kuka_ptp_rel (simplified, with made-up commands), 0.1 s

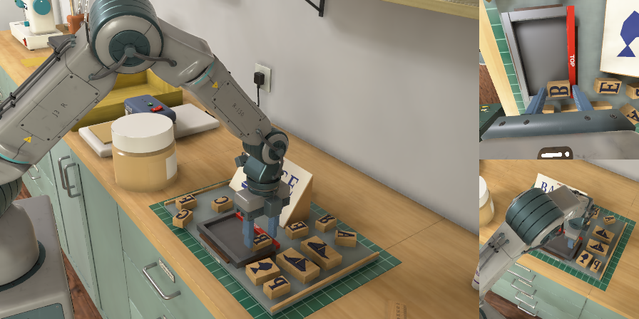R joints 26 41 24 103 -23 41 -91, 566 -76 929, 0 0 -100, 98 18 0, 53. Torso joints 578. Base. Camera 167 -812 1561, 38 80 -47, 91 -42 2

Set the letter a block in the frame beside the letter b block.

PTP_REL {A1 0.28, A2 -0.92, A3 0.42, A4 -0.47, A5 0.67, A6 1.34, A7 -0.07}
